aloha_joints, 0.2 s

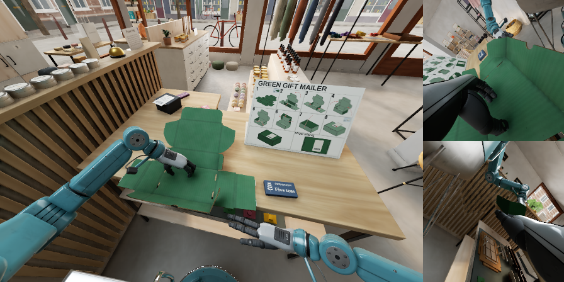R joints 23 63 -67 122 88 -13 -55, 289 -111 758, 11 39 -91, 26 88 41, 30, tips 55 104 75, 26 144 97, 4 153 102. L joints 35 38 -28 107 73 -80 -50, 450 175 838, 9 -1 -100, -9 100 -1, 52, tips 15 -13 124, 21 -80 126, 4 -80 125. Torso joints 270. Base. Head 8 45. Camera 161 11 1327, 70 10 -70, 14 -99 0
[0.604, 0.669, -0.484, 1.873, 1.274, -1.405, -0.870, 0.54, 0.015, -0.013, 0.124, 0.021, -0.080, 0.126, 0.004, -0.080, 0.125, 0.404, 1.101, -1.173, 2.130, 1.533, -0.226, -0.962, 0.31, 0.055, 0.104, 0.075, 0.026, 0.144, 0.097, 0.004, 0.153, 0.102, 0.270, 0.000, 0.000, 0.000, 0.139, 0.784]

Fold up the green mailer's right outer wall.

[0.586, 0.663, -0.498, 1.847, 1.255, -1.386, -0.899, 0.54, 0.015, -0.015, 0.125, 0.021, -0.083, 0.126, 0.004, -0.079, 0.125, 0.460, 1.048, -1.183, 2.048, 1.651, -0.256, -1.061, 0.30, 0.055, 0.104, 0.075, 0.027, 0.144, 0.096, 0.004, 0.154, 0.101, 0.269, 0.000, 0.000, 0.000, 0.139, 0.784]
